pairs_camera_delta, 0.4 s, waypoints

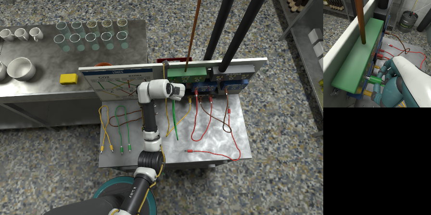R 51 -95 975, -24 -9 97, 97 8 25, 2, tips 16 35 105, 18 58 108, 6 45 63, -10 43 56, -22 42 51. Base. Camera 2003, -1 -36 -93

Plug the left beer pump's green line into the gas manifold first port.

position x=-4 y=-18 z=+2 rotation rx=-0.5 ry=+1.2 rz=+2.5 grip=-2 thumb thumb_x=+4 thumb_y=+20 thumb_z=-12 index index_x=+5 index_y=-21 index_z=-15 middle middle_x=+0 middle_y=+0 middle_z=+0 ring ring_x=+0 ring_y=+0 ring_z=+0 little little_x=+1 little_y=+0 little_z=-1 | base forward=+0 left=+0 turn_left=+0.0
